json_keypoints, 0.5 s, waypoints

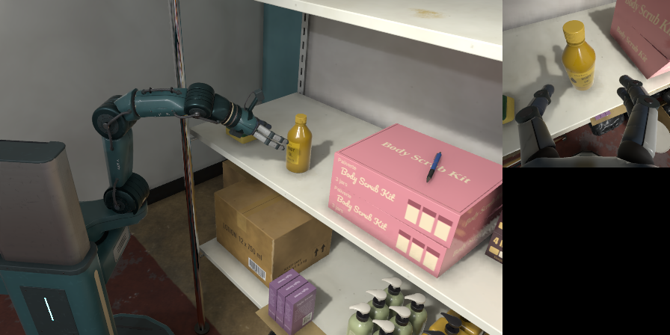R 185 -528 651, 35 -77 -53, -91 -42 0, 88, tips 0 -52 122, 10 51 123, -10 50 124. Camera -814 -567 1174, 84 8 -53, 10 -99 0
{"arm": {"points": [142.2, -436.0, 714.6, 233.8, -505.6, 650.8, 135.6, -550.8, 650.5], "thumb": [0.0, -52.0, 122.3], "index": [9.7, 50.7, 123.5], "middle": [-9.7, 50.4, 123.5]}}

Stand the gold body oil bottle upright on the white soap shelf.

{"arm": {"points": [100.1, -391.4, 733.7, 192.0, -460.3, 669.3, 93.2, -505.9, 669.0], "thumb": [0.0, -52.6, 122.1], "index": [9.7, 51.1, 123.4], "middle": [-9.7, 50.8, 123.5]}}
